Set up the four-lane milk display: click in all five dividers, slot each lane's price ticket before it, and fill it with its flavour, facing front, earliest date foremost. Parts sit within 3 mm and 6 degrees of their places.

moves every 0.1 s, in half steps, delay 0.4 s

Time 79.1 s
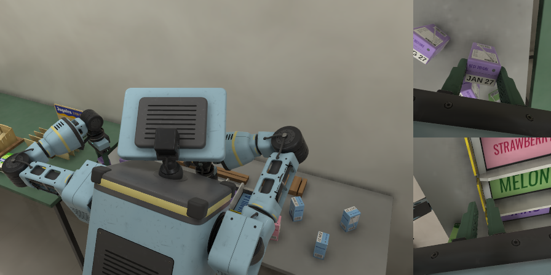C536 R496749493500600500542500591015e563669469 L383739543501600500433500574046e331703489

R610500444499500498536e593516402 L595482468500552500500
R612500444499498498500e585520389 L604494463500566500500
R613500446e577530379 L606500463500572500500
R612502444e568538370 L606500464500576500500
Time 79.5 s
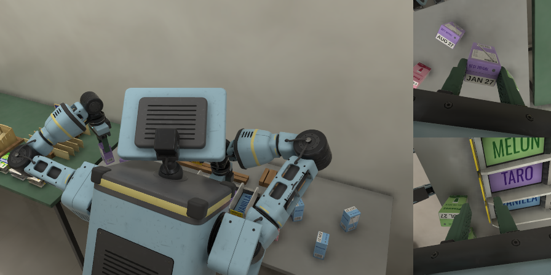C536 R514743484500600500542500591051e581667452 L394723539501600500446500584046e336699498

R612502444e560560366 L606500464500576500500e563464566
R613500446499498498500e547572362 L604500465500576500500e569462566
R614500443497498499500e527568359 L604498465500576500500e580466567
R612500444 L604500463500576500500e591470564
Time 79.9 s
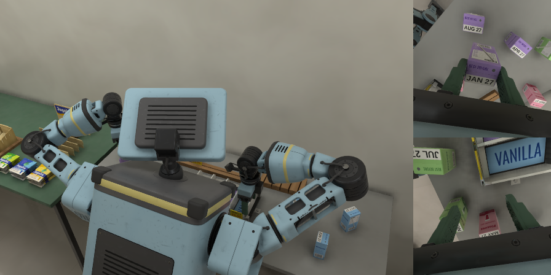C536 R538744471500600500541500591072e598673425 L416722531500600500497500600046e346693512

R612500444499498498500 L604500463499576498500e598474557
R612502444 L604498463497576499500e609478552
R605504448 L604498463500576500500e615482546
R594506454 L604500465500574500500e618484536
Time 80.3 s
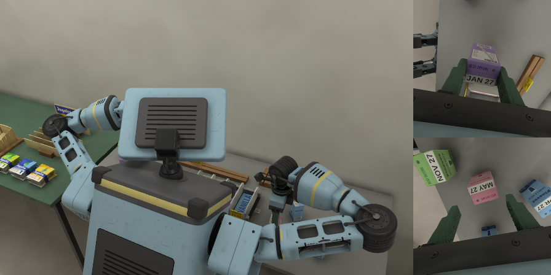C536 R562744458499600500540500592072e604689394 L439722522500600500553500585046e364685526

R571508465 L604500465499574498500
R546512479 L604500463499576498500
R522508491 L604500463500576500500
L604502465500572500500e619498498
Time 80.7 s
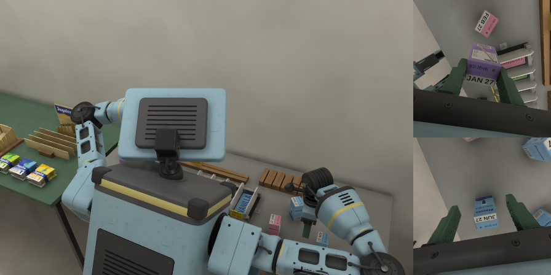C536 R584745446499600501539500592072e600702372 L462722514500600500591500542046e389681536

R500500500500500500500 L608508462500564500500e616498489
L609514461499552498500
L602524466501534497500
L587534470502518499500
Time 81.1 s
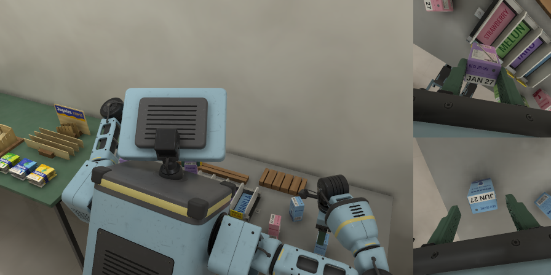C536 R590746443500600500539500592072e598705368 L482722507500600499600500492046e410681539

L557538480500508500500
L527534492
L507520502
L501506502
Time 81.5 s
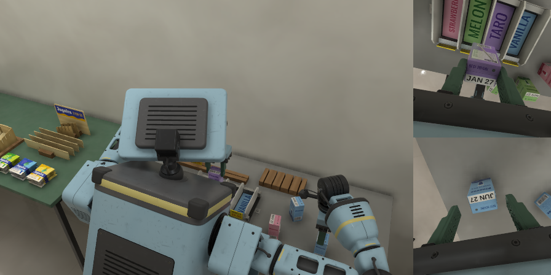C536 R590746443500600500539500592072e598705368 L507728497499600500591500458046e440684533

hold
R502500499
R502502499 L500502500
R504510499 L501514502e498498501
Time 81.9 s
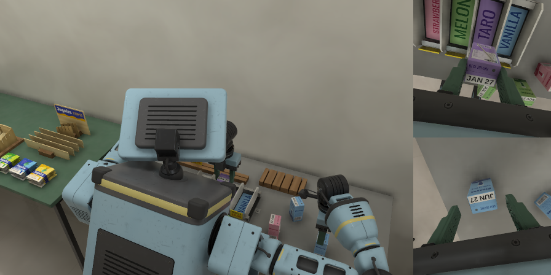C536 R590746443500600500539500592072e598705368 L511733496500600499590500457046e443686532

R506522498500500500493 L501532502
R506530500 L500552500
R504532501500500500495 L500566500
R502526499 L498556501
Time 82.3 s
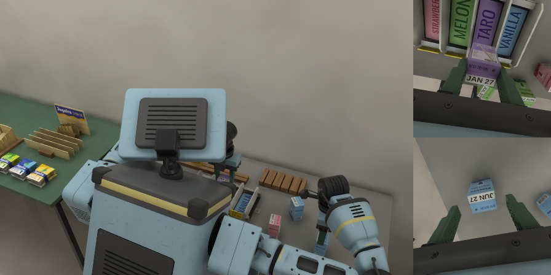C536 R590747443500600500539500592072e598705368 L511734496500600499590500457046e443686532

R499520498 L500540500
R500512500 L500528500
R500504500 L500522500
L500512500
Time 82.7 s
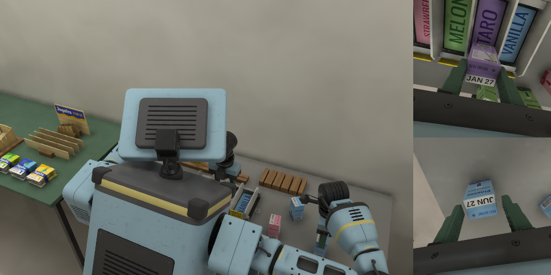C536 R591754443500600500539500592060e598706367 L511747496500600499590500457046e443693533

hold
hold
R500500500500500500484
hold
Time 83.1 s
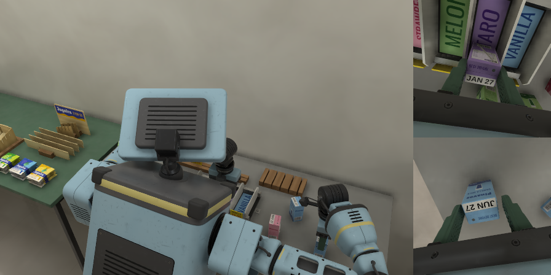C536 R591755443500600500539500592060e598706367 L511751496500600499590500457046e443696534

hold
R500500500500500500496
L500500500502500499508
hold
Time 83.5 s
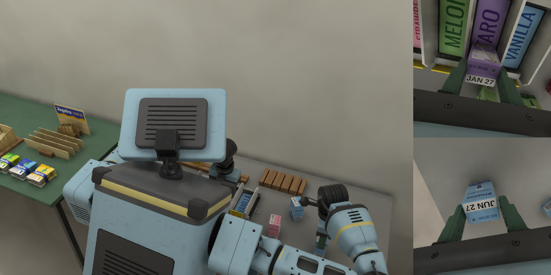C536 R591755443500600500539500592047e598706367 L511751496500600499590500457046e443696534

L500500500500500500500
hold
hold
hold
R500480500 L500480500
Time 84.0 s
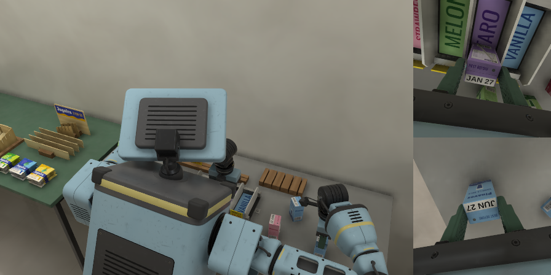C536 R591755443500600500539500592046e597706367 L511751496500600500590500457054e443696534

R499456503500496500500 L498460501
R490426509500488500500 L493450504e488468502
R479406519500476500500 L478454511500498500508
R460402538500456500500 L453472525500494500500
R439412553500440500500 L427496540500488500517
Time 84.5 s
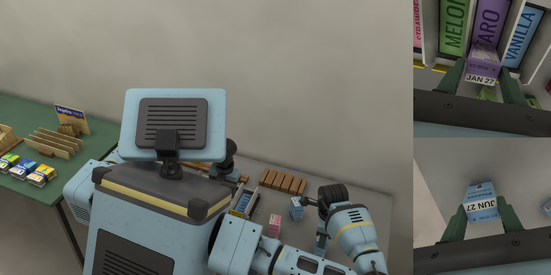C536 R591752443500600500538500592046e598705367 L511748496500600500590500457054e443694534

R423430568500432500500 L403506551500472500500e392504530
R415450575500430500500 L392506557500458500500e376502524
R409470579500432500500 L389504560500446500500e374504512
R408484581500432500500e497452623 L388504558498438501500e368504502
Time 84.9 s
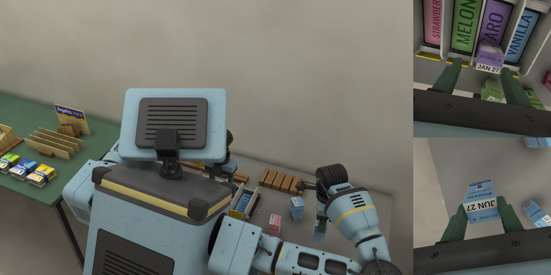C536 R585733449500600501514500599046e602695379 L504741500500600500592500460069e433691537

R406492582500430500500e487462626 L388504558498436501500e368506487
R406500582500432500500e476468625 L389508560501436502500e370508480
R406500582500434500500e465470622 L387506561501436502500e375510468
R408502581501436502500e456478619 L386504559501436502500e377510457
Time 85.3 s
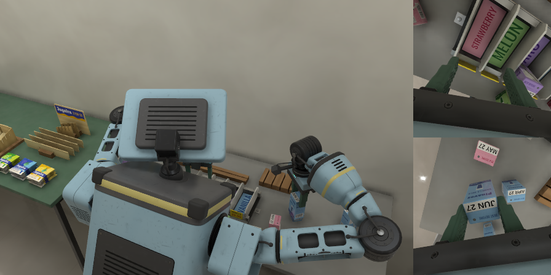C536 R569724463500600500468500595046e604684397 L483742511501600500599499488072e412691541

R413504578501450502500e450484608 L388506558500436500500e385512448
R423504568502468499500e449488591 L388504558500436500500
R444508549502484499500e460494565 L388504558501436502500
R464508532500494500500 L388506558501436502500
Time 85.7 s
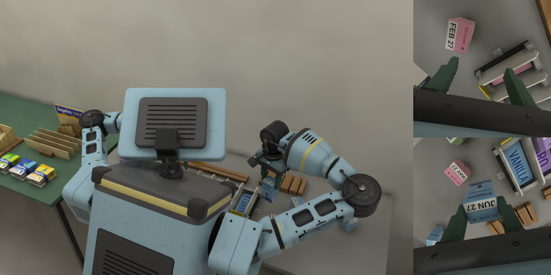C536 R546723484500600499421501561046e596675432 L456743526501600500591500542072e376694534

R484504516 L390506558500440500500
L390506558500444500500
L397504553501458502500
L408504548501474502500
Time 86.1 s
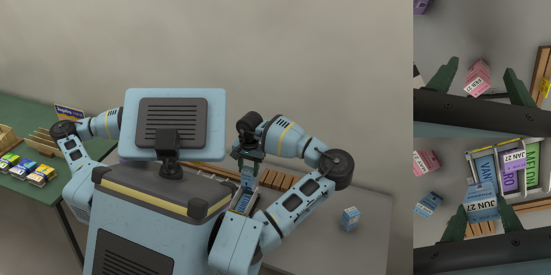C536 R532724498501600500409501542046e588674448 L431744540501600500560500580072e354697521

L432502536500486500500
L455502523
L478502511
hold
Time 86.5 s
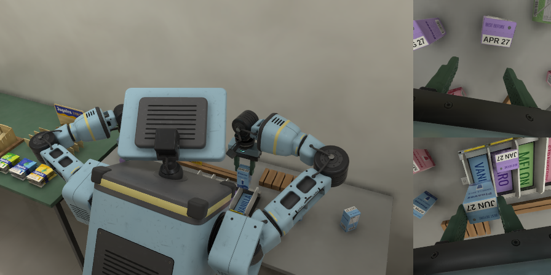C536 R530725499500600500409501542046e587674448 L408746552501600500526500596072e343700509

hold
R500514500 L508508500501498502500
R500532500 L514518498501498502494
R502554499 L512528498
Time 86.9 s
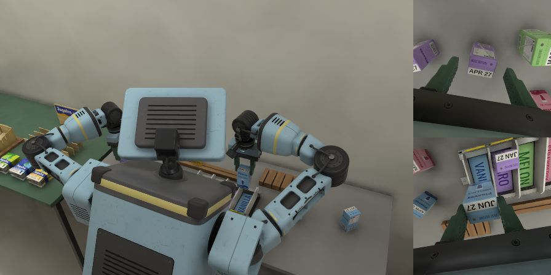C536 R530725499500600499409501542046e587674448 L400746557501600500522500597072e341700507

R500568500 L506532500500500500494
R500576500e506532506 L502528499
R500574500e502528508 L500522500
R499558498
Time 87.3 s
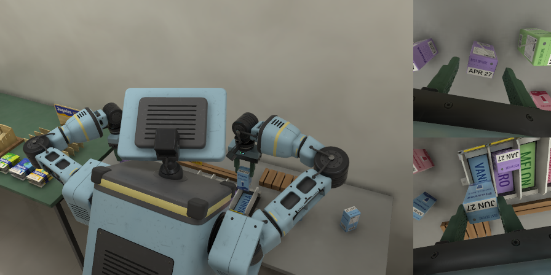C536 R531729499501600500409501542046e588677449 L401749556500600500522500598066e342700508

R497540499 L500502500500500500484
R500530500
R500522500
R500510500
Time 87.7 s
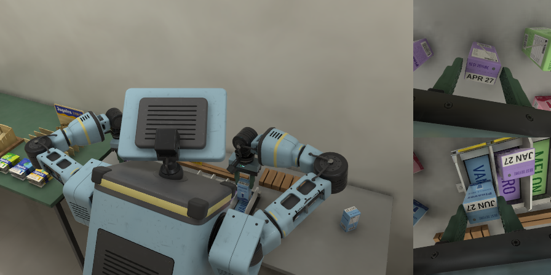C536 R531746499500600499409501542046e589684451 L402754556500600500522500598060e342701508

R500502500500500500510 L500500500500500500497
R500500500500500500508
hold
hold
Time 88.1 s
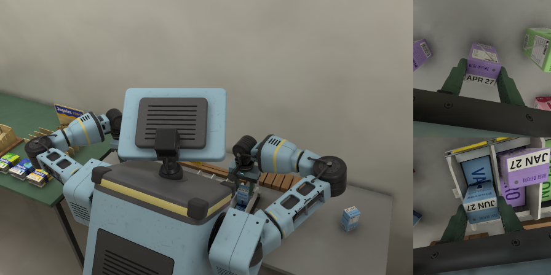C536 R530752498500600499409501542046e589687451 L402754556500600500522500598046e342701508

hold
hold
R500480500 L500480500
R502460499 L500454500
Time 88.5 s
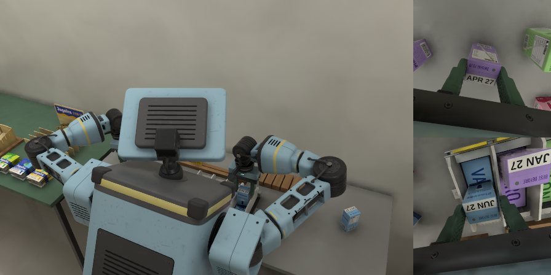C536 R530752498500600499409501542054e589687451 L402754556500600500522500598046e342701508

R510452497 L504420499
R521458493500502500505e503490489 L511396494500504500500e511476513
R544476486500516500500e522488462 L531390486500514500500e522472523
R571498480500532500517e534494441 L555402476500524500500e532468534
R590510474500552500500e542506426 L585434463500538500500
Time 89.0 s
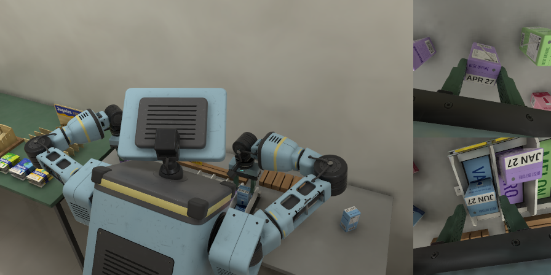C536 R531745498500600499409501542054e590684450 L402745556500600500522500598046e343700509

R600510471500570500500 L608464456500550500500
R604512470500578500500 L617488451500558500500
R604512470500576500500 L619498450500560500500
R593510471500566500500 L618500448500562500500
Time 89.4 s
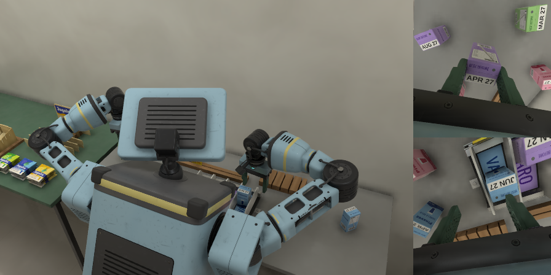C536 R545743494500600500422501563072e596683438 L414725551500600500539500592046e349693516

R580508475500554500500 L618500448500562500500e594476552
R562506483499534498500e510504457 L618500448499562498500e600478546
R544504488499514498500 L618500448499560498500e611478540
R523502493 L619500450500560500500
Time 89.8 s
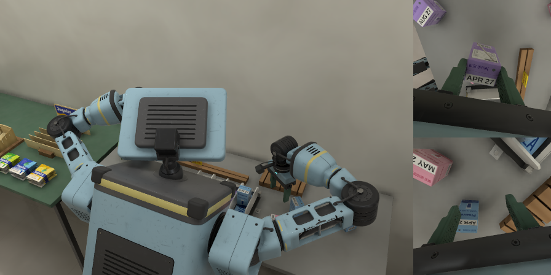C536 R567745487499600500467500594072e603688420 L439723540499600500576500565046e366689528

R507502496500500500500 L619498450500562500500
R500500500 L620500448499562498500
L618500448499560498500e627492504
L616500449500556500500e622488493
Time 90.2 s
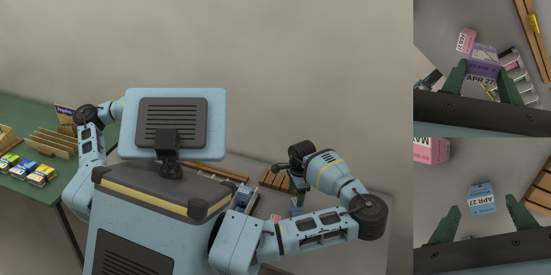C536 R577746484500600500483500599072e604689413 L465723528499600501597500524046e391684537

L616500449500552500500e620490483
L611502453499538498500
L600502458499524498500
L574502468500512500500
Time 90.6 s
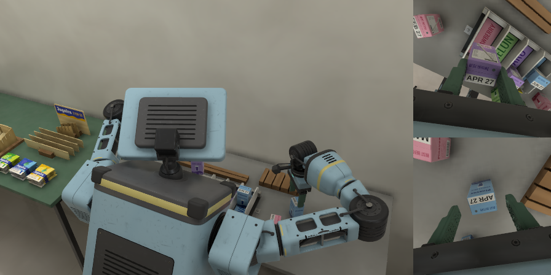C536 R577746484500600500483500599072e604689413 L491723516500600500598500478046e419683538

L546502481502504499500
L521502493
hold
hold
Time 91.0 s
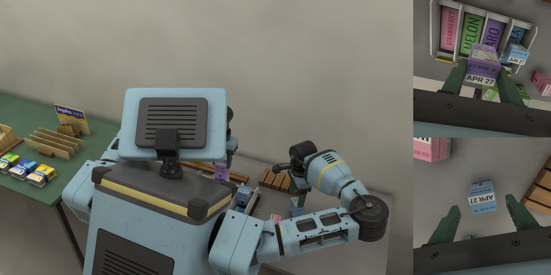C536 R577746484500600500483500599072e604689413 L512724506499600500590500457046e441682532

hold
hold
hold
hold
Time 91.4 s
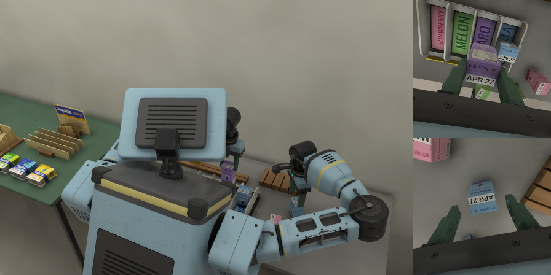C536 R577746484500600500483500598072e604689413 L515724505500600501590500457046e444683531

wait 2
R506510500 L499514503
R511522503500500500493 L499532503
R509530501 L500554500e496526508
R504532501500500500495 L500568500e497528509
R502528499 L500574500e496536508
R500520500 L500572500e496540508
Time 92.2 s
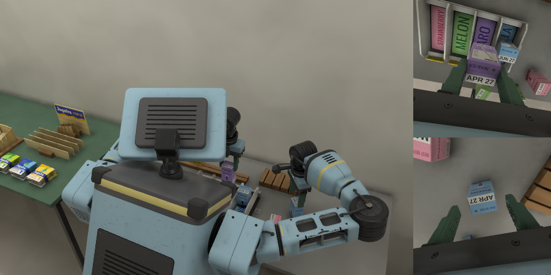C536 R578748484500600500483500599071e605690413 L515727506500600500590500457046e443685532

L500558500e497532505
R500504500500500500484 L500540500e499520503
L500528500
L500522500
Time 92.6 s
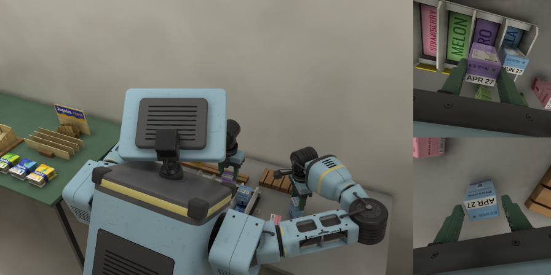C536 R579754484500600500483500598060e605692413 L515742505500600500590500457046e443692533

L500510500
R500500500500500500497 L499502498500500500508
hold
L500500500
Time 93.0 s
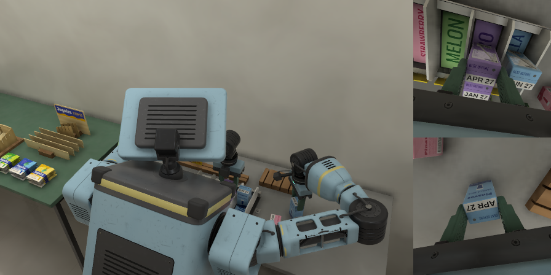C536 R578755484500600500483500598047e605692413 L515750505500600500590500457046e443696534

hold
hold
hold
R500480500 L500480500
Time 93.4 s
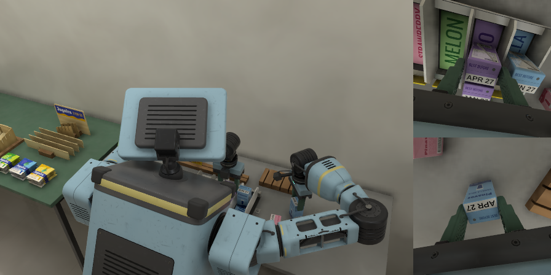C536 R578755484500600500483500598046e605692413 L515751505500600500590500457054e443696534

R498456501500496500500 L499458503
R490426501500486500500 L492448507
R480404502500472500500 L483454518500498500508
R458396505500456500500e489454518 L465474541500492500500
R431402507500444500500e484452535 L445494564500484500511e433496521
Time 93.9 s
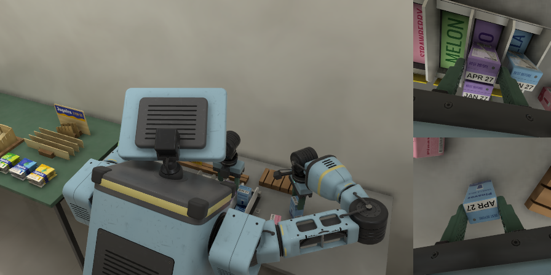C536 R578750484500600500482500598046e605691413 L515747506500600500590500457054e443694534

R404426509500440500500e480456550 L430504583500466500500e416500526
R388452510500438500500e474460563 L422506592500450500500e408502521
R380476511500438500500e468466573 L421508594500436500500e409504516
R377490509500442500500e463474581 L420506592500428500500e411504511
